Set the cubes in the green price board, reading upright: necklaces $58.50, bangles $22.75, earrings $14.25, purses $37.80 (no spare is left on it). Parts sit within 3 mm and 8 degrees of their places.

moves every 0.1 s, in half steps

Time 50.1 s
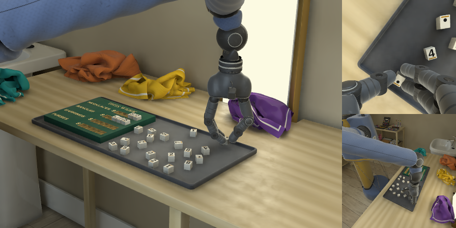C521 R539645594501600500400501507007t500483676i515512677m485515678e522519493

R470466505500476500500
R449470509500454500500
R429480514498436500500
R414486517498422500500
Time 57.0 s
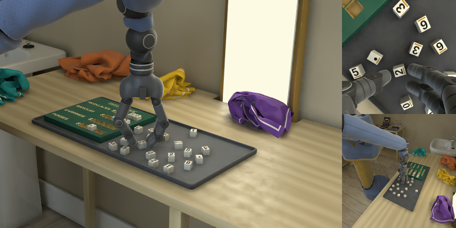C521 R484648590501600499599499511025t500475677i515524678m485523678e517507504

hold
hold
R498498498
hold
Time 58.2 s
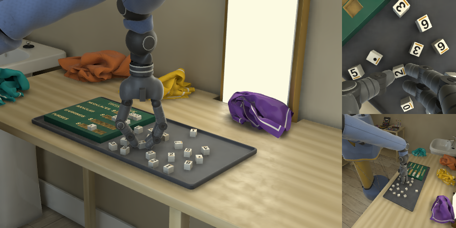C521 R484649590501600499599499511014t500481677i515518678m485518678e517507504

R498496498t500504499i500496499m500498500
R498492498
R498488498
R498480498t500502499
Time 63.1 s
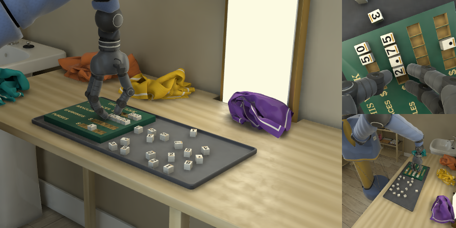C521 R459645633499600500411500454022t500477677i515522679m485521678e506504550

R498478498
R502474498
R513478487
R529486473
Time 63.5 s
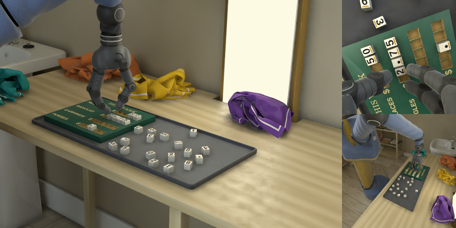C521 R461641632499600500411500454021t500477677i515521678m485521678e506502547

R549492454500498500500e532518440
R565494441e540526420
R575496432500498500500e539530409
R581498429498496498500e538534405
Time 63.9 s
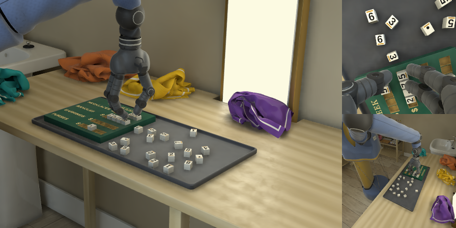C521 R476640619499600501412499453021t500477677i515521678m485521678e514506530

R584496426498496498500
R582498426500496498500
R582500425
R582504426497498497500
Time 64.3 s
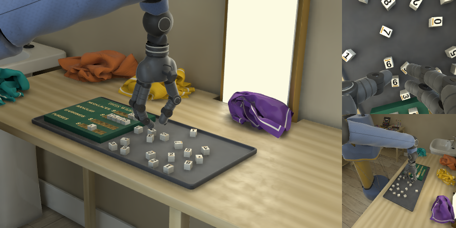C521 R495640603499600501413499450021t500477677i515521678m485521678e521516506

R574508435497496497500e512530426
R562512445e505516439
R548510457e499502457
R534508468e494488475
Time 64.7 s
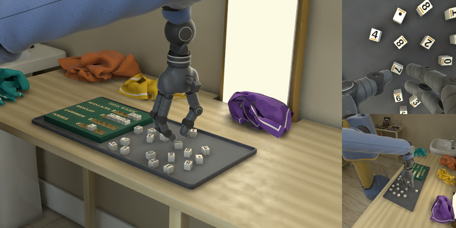C521 R508643592499600500414500449021t500477677i515521678m485521678e522521492

R517502484e494486493
Re498494500
hold
hold
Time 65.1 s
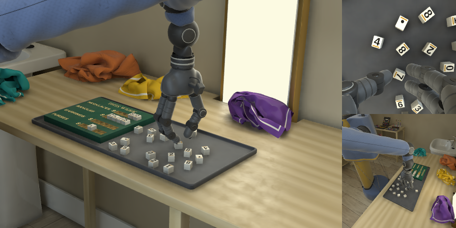C521 R509644591500600500414500449021t500477677i515521678m485521678e522518491

R498502498500498500500t500498499i500502500m500502500
R498510498
R498516500t500498500i500502500
R498516500
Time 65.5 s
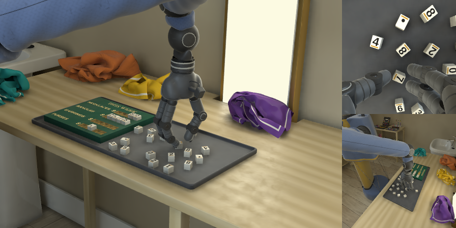C521 R509647591500600500414500448025t500475676i515523678m485523678e522519492

R498512498
R498508498
hold
R498498498
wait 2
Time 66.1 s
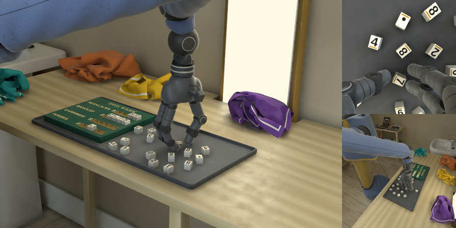C521 R509649591500600500414500448026t500475677i515523678m485523678e522520492

Rt500505500i500496500m500496500
hold
Rt500505500i500496500m500496500
Rt500505500i500495500m500496500
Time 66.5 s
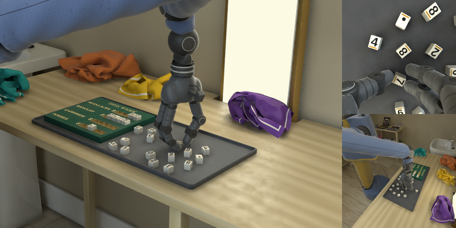C521 R509649591500600500414500448017t500480677i515519678m485519678e522520492

Rt500505500m500496500
Ri500496500m500496500
Rt500502499i500500499m500499500
Rm500499499
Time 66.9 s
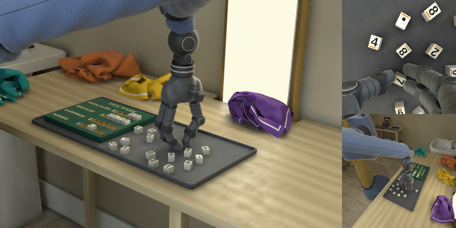C521 R509649591500600500414500448013t500482677i515516677m485518678e522520492

R498496498
R498492498t500503499i500499500m500496499
R498484498
R496476499
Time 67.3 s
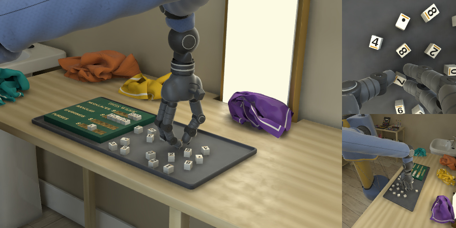C521 R509647591500600500414500448012t500483677i515516677m485518678e522520492

R488470503500510500500
R473466508500526500500
R454470516500544500500
R439480520500562500500
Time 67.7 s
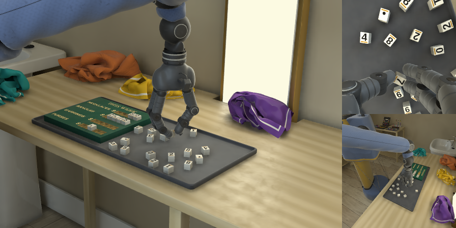C521 R504642593500600500406500465012t500483677i515515677m485518678e521516493

R429488524500570500500
R428492524500572500500
R428494524500574500500
R429494522500576502500
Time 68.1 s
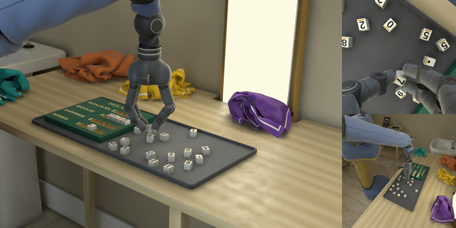C521 R489640598501600500402501519012t500483677i515515677m485518678e519511504

R429496522502574502500
R428496524502574502500
R428496524500574502500
R428496524500574502500e491494553
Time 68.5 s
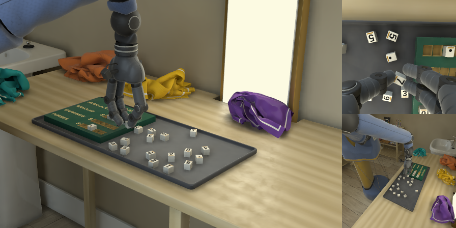C521 R471640604501600499431501573012t500483677i515515677m485518678e516506516

R428498524500574502500
R428498524500574502500
R428498524502574502500
R429498524502574502500
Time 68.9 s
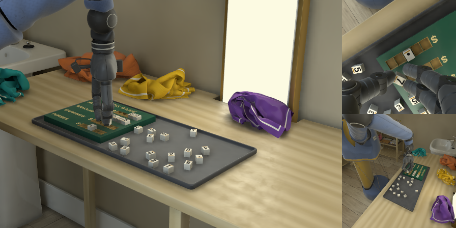C521 R456641610501600500480500598012t500483677i515515677m485518678e511502531

R429500522500574502500
R437502520500566502500
R450502515502550502500e490506537
R467500509502534502500e498512521
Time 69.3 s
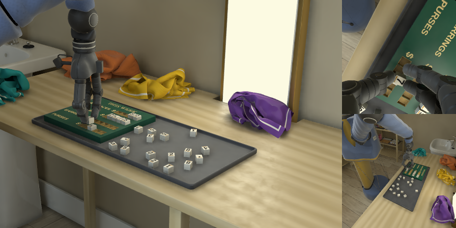C521 R444641614500600500524500597012t500483677i515515677m485518678e506500543

R484498503500516502500
hold
hold
R498502498502498498500
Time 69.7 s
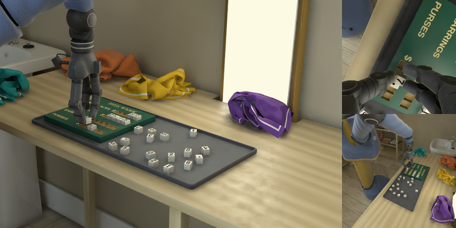C521 R443642614500600500528500596012t500483677i515515677m485518678e506500544

R498508498503496497500
R498510500
R500512498
R500510498
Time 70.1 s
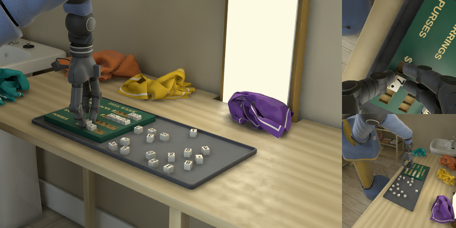C521 R443645614501600501526499597012t500483677i515515677m485518678e506501545

R498506498
R496502499
hold
hold
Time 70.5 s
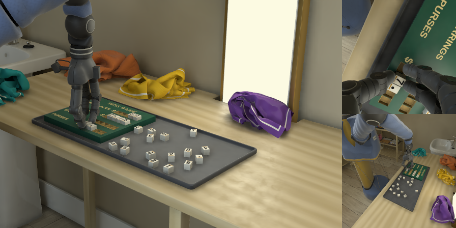C521 R443645614501600501526499597012t500482677i515515677m485518678e506502546

hold
Rt500501500m500498499
Rt500499500m500499500
Rt500498500i500502500m500501500
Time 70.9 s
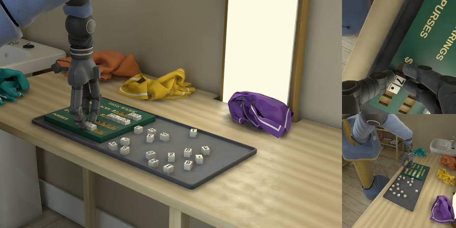C521 R443645614500600501526499597013t500481677i515515677m485518679e506502546

Rt500497500i500503500m500503500
Rt500497500i500504500m500504500
Rt500497500
Ri500503501m500501500
hold
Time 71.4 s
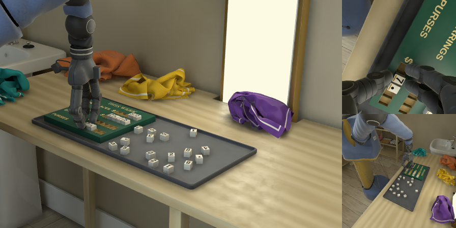C521 R443645614500600501526499597020t500477677i515519677m485522679e506502546

R498494498i500502501
R498490498
R498484498
R498476498
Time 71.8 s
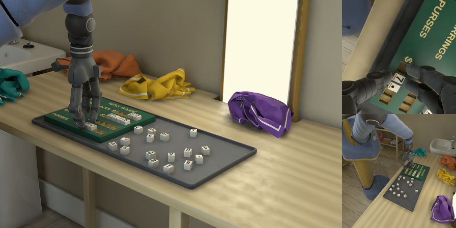C521 R443644614500600501526499597022t500477677i515521678m485522679e506501545

R508474492500496498500
R527482482500492498500
R550490468498484500500
R574494455498478500500e545536408
